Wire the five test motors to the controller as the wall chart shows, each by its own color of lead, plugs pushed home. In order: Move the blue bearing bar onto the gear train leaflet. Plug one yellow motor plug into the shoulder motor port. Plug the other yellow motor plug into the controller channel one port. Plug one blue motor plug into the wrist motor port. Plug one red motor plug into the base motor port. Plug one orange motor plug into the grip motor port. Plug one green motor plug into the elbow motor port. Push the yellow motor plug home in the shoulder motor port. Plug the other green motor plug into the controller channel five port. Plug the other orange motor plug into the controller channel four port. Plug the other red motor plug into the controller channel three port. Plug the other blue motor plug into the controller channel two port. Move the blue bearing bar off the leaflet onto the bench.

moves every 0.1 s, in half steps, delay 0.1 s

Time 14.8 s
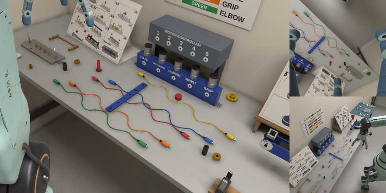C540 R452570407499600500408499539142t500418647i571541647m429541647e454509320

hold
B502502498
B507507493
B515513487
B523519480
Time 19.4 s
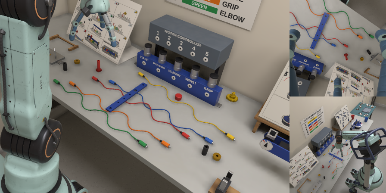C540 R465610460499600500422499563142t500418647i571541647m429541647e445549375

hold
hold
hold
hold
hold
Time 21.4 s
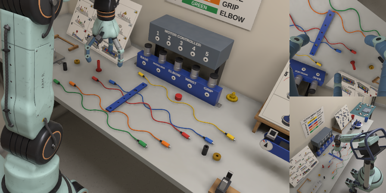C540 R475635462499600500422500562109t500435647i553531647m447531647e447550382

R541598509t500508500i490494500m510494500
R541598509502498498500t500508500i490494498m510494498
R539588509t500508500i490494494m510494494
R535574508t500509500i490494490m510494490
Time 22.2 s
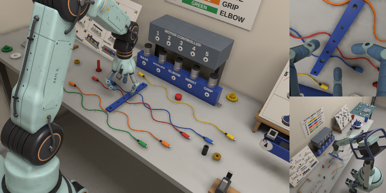C540 R491670465500600500421500562060t500457645i531518637m469518637e457557402

R500500500t500508499i493496496m507496496
Rt500497503i499500499m501500499
R500502502t500499499
R502516502t500500495
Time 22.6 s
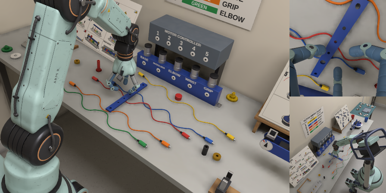C540 R491671465500600500421500562046t500467639i526515633m474515633e457557402

R504536503t500502496
R504544503t500501498i501500500m499500500
R502542502
R502534500t500500499
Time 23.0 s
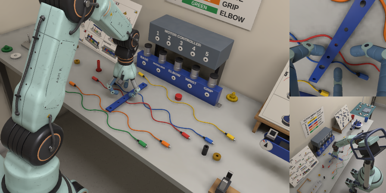C540 R492677466500600500421500562050t500467635i528517634m472517634e459559406

R502528500
R500518500
hold
hold
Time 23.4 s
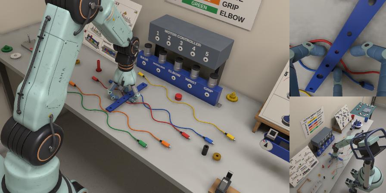C540 R492683466500600500421500562050t500467634i529517634m471517633e461561409

R500502500
Rt500504499i497498499m504498500
Rt500505498i496498498m505497499
Rt500504499i496498499
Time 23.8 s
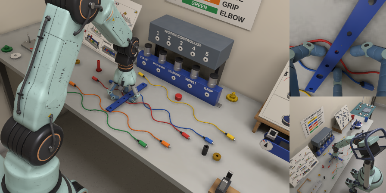C540 R492683466500600501421500562047t500469634i527516634m472516633e461561409

Ri495497499
Rt500501500m505498500
Ri496497500m504498500
Rt500507500i496498500m504498500
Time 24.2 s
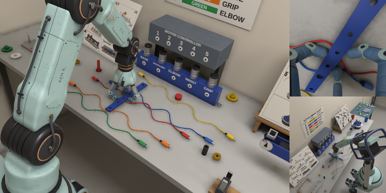C540 R492683466500600500421500562039t500471633i522513632m476514633e461561409

Rt500506500i496498500m505497500
Rt500500499i496497500
Rt500501498i499498499m502499499
Rt500505497i494496496m506496496
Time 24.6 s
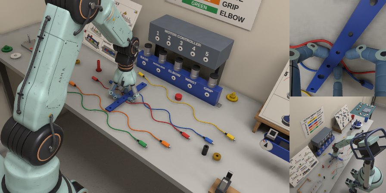C540 R492683466500600500421500562034t500473633i519512633m478513633e461561409

Rt500509496i491494494m510494494
Rt500510496i490493494m511493494
Rt500510496
hold
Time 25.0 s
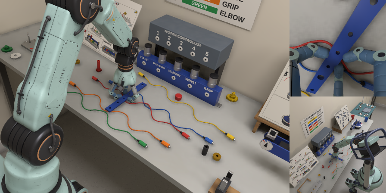C540 R492684466500600500421500562025t500474633i513511630m485511630e461561409

hold
hold
R500488500
R500472500
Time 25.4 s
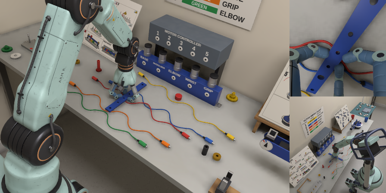C540 R492683466500600500421500562024t500474633i512511630m486511630e461561409

R500460500t500512495i494493497m506494497
R500454502
R500458500
R500466500
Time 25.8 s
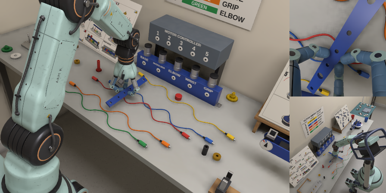C540 R492674466500600500421500562018t500475635i509509628m489509628e459559405

R500482500498500502500
hold
hold
hold
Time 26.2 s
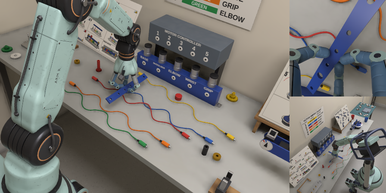C540 R492671466499600500421500562017t500475635i508508628m490509628e458558403

R488488518500514498500
R477476539500528498500
R465466559502540500500
R458462572502550500500
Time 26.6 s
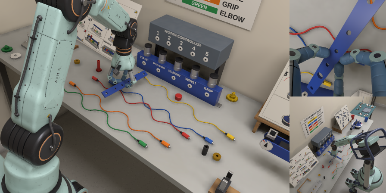C540 R489668472500600499431500572017t500475635i508508628m490509628e457558404

R453464578500554500500
R452472583500556500500
R452482586502556500500
R452490588502556500500
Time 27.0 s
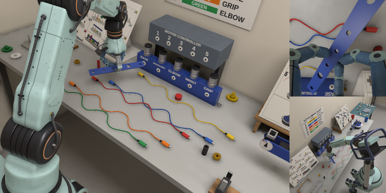C540 R478661489501600499466501594017t500475635i508508628m490509628e456561411

R452496586502554502500
R452498588502554502500
R452498588504554500500
R454500588504552500500
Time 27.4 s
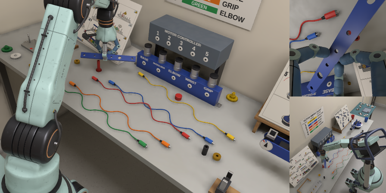C540 R467660508500600499507501600017t500475635i508508628m490509628e454569425

R452500588502554500500
R452502588502554500500
R456510586502552500500
R462524581502548500500
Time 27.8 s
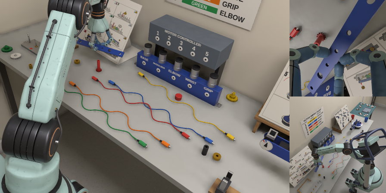C540 R457660528501600499545500589017t500475635i508508628m490509628e450581440

R477554561502532500500
R492576535502516500500
R502572518
R505558509
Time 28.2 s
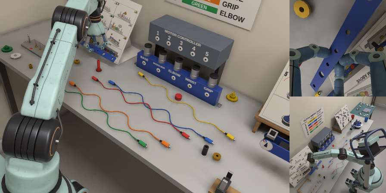C540 R452673539501600499563500577015t500476635i506508627m492508628e447598452

R504542503
R502528500
R500520500
R500518500
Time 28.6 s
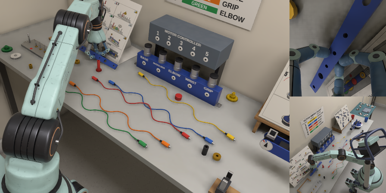C540 R453681539501600500563500578015t500476636i506508627m492508627e447602454

R500512500
hold
hold
R500506500t500509493i502498500m499498500
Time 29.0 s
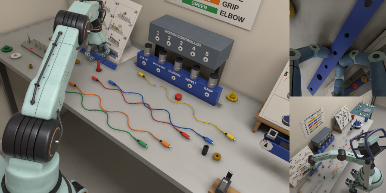C540 R453683539501600500563500578015t500476635i506508627m492509627e447603454

Rt500502496i510503504m491502503
Rt500494499i519508507m483507506
Rt500491500i520509507m481508506
Rt500490501i518507504m483506504
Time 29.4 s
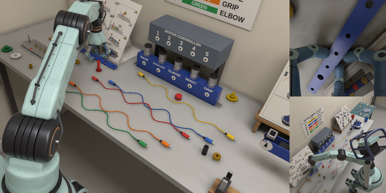C540 R453683539501600500563500578032t500473633i518513632m481513632e448603454

Rt500495501i509502501m491503502
Rt500499501i503500501m497500501
Rt500501500i500499500m501499500
hold
hold
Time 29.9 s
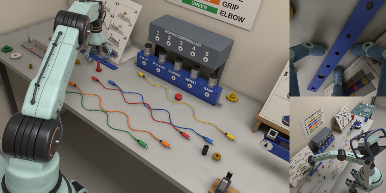C540 R453684539501600500563500578051t500467634i529517634m470517634e448603454

R500480500
R500460500
R500444500
R500436500500502502500
